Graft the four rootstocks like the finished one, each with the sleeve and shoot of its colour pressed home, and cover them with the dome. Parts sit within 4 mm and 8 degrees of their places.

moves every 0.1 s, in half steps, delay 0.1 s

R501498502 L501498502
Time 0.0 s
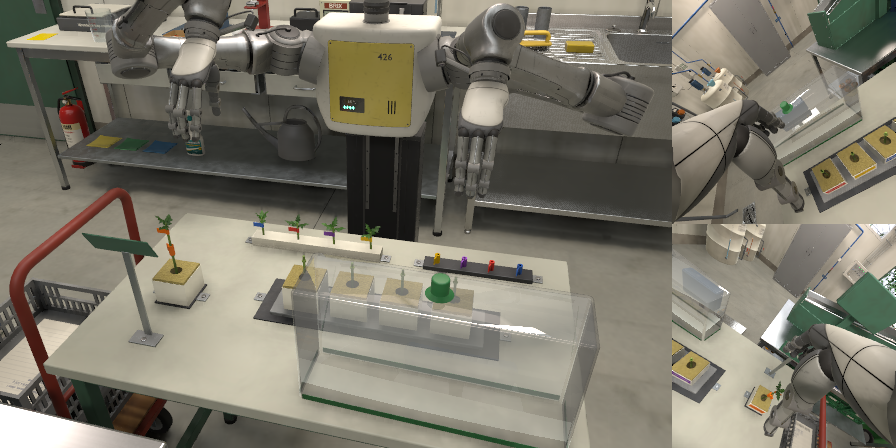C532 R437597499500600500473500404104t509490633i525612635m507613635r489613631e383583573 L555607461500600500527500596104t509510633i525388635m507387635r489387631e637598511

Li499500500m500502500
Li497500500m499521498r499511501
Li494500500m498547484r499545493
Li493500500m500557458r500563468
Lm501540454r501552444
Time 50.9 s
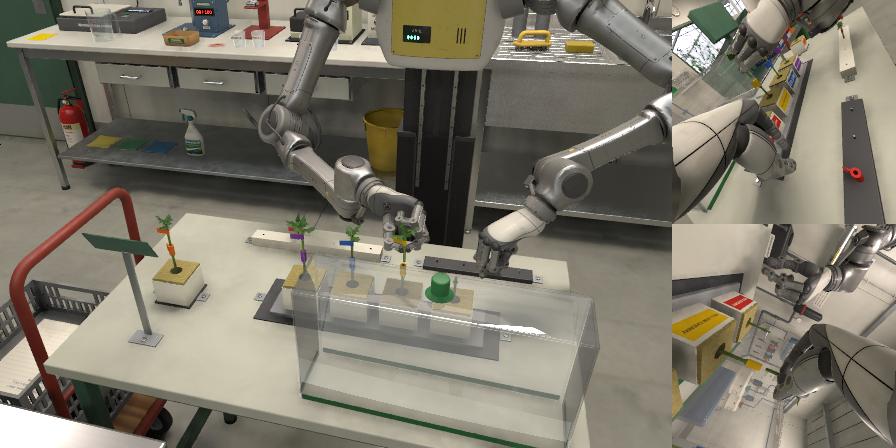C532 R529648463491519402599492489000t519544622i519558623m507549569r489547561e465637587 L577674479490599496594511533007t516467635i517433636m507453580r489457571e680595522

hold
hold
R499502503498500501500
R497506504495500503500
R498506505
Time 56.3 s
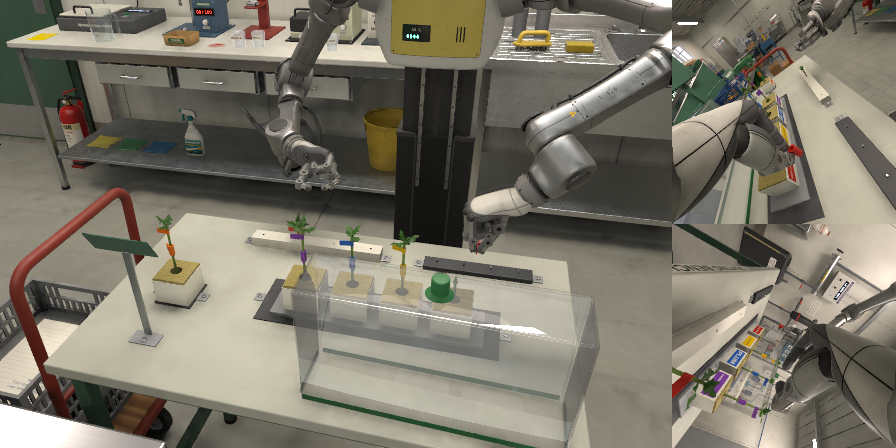C532 R483654535491515402599495490009t517532622i518569624m507547580r489543571e469629671 L564653470490600501599510492000t517458634i518444636m507452568r489453560e656553495

R460592541 L449478420498466501500t501488496e422458471
R479608520 L458494436498474501500t501488496
R493606508 L472506456497480499500t501488496
R501584502 L487518475t501489496
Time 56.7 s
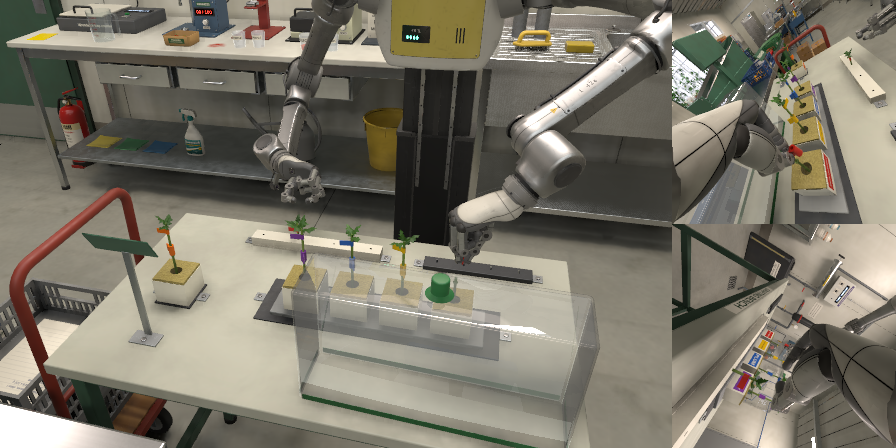C532 R475672542490513401599495490009t517532622i518569624m507547580r489543571e477634669 L554650455490599500599510513000t517458634i518444636m507452568r489453560e642546490

R501554502 L494518488t501489496
R502526504 L502516499t501488496
R504508503
hold
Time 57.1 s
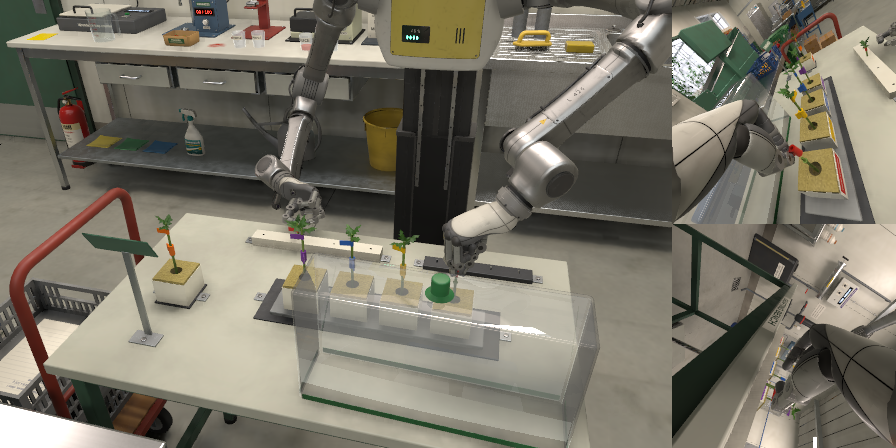C532 R476682542490514401599495489009t517532622i518569624m507547580r489543571e480636666 L553653452490600498598510516000t517458634i518444636m507452568r489453560e640548489

hold
hold
R497500486 L491502514496502502500
R497500468 L498500510488500499500e409422491
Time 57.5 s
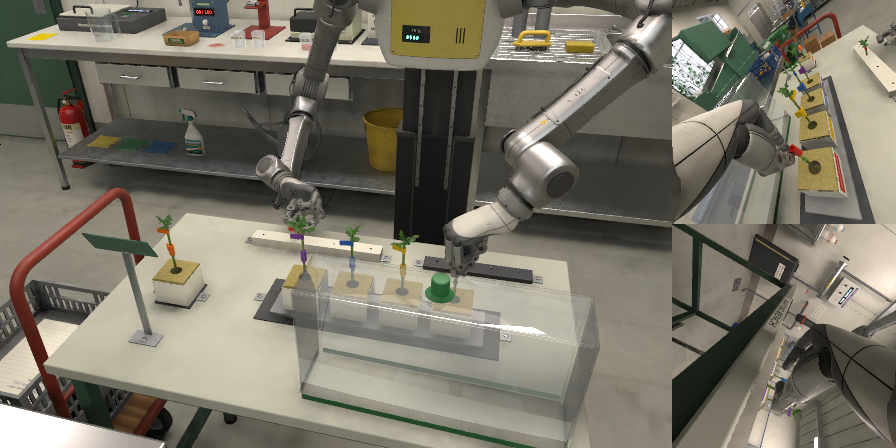C532 R476683542490514402599495489009t517532622i518569624m507547580r489543571e479637665 L553653452490599498598510516000t517458634i518444636m507452568r489453560e638546489

R495500455 L504500503485500497500e398416495
R492502455 L505502497487498496500
R495502460 L505506502494500497500
R499500469 L504506500
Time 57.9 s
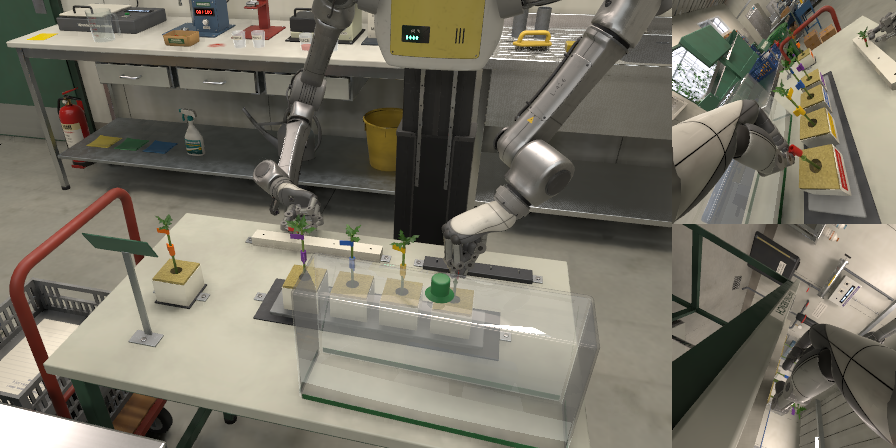C532 R474683533490514401599495489009t517532622i518569624m507547580r489543571e477640657 L553654453491599490598510515000t517458634i518444636m507452568r489453560e622534488

R502500483 L504508500
L504510503
L502510504
L499508503
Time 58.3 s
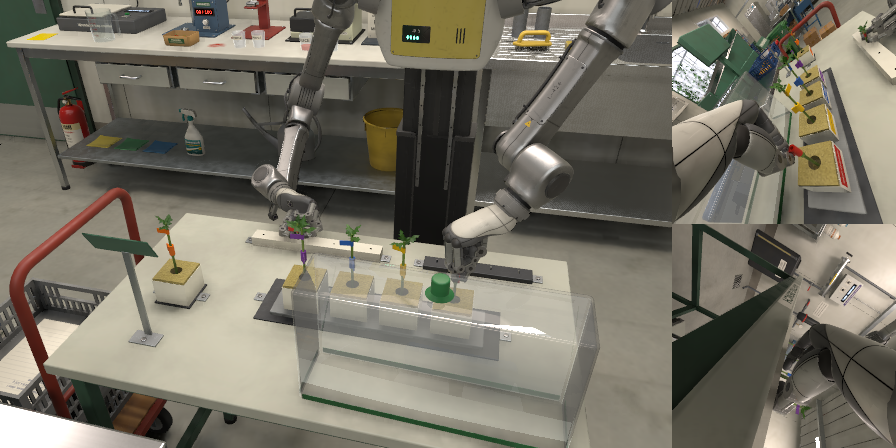C532 R474683529490514402599495489009t517532622i518569624m507547580r489543571e476640655 L554656452492599489598510515000t517458634i518444636m507452568r489453560e622536488

hold
L501500502
L502500504t501489496
hold
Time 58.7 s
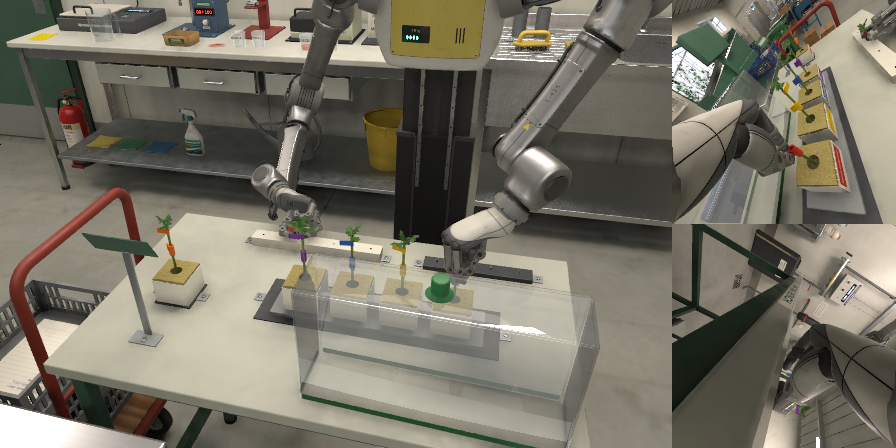C532 R474683529490514402599495489009t517532622i518569624m507547580r489543571e476640655 L554657452492599489598510515000t517458634i518444636m507452568r489453560e621536488

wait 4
R503498501
hold
hold
hold
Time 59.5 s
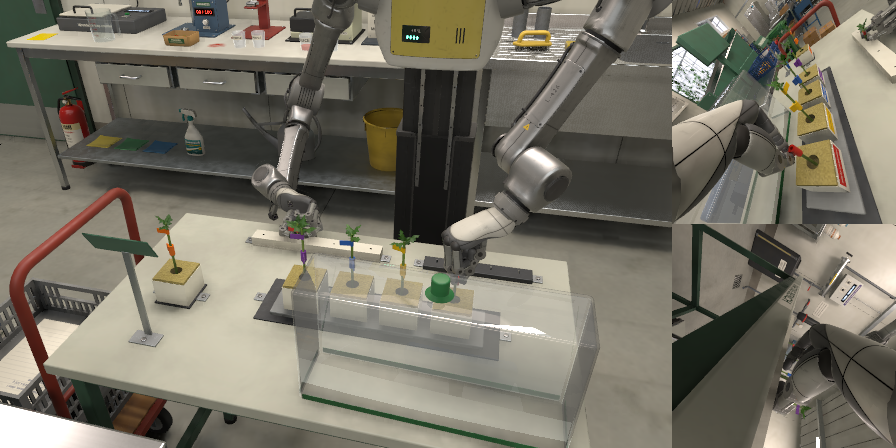C532 R474683529490514402599495489009t517532622i518569624m507547580r489543571e476640655 L554657452492599489598510515000t517458634i518444636m507452568r489453560e621536488

Rt501504500i501496500 L501500502t501494498i501506498
R502498504t501505500i501494500 L501502502t500501500i500501500
Rt501505500i501494499 L501500502i500499500
Rt501505500i501494499
Rt501505500i501494500 L502496504t500501500i500499500
